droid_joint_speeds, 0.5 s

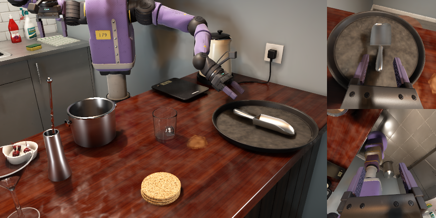R joints 122 43 -94 97 -66 103 -124, 341 -141 1262, 0 0 -100, 0 -100 0, 68. L joints 52 72 -73 81 13 -54 -83, 414 497 1054, 55 67 -50, 78 -63 0, 49. Torso joints 505. Camera 1366 245 1466, -90 -1 -44, 0 100 -2

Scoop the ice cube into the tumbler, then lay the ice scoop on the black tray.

[0.00, -0.01, 0.00, -0.01, 0.00, 0.00, 0.00, 0.00, 0.07, 0.16, 0.05, 0.30, 0.11, -0.18, -0.09, 0.28, 0.000]
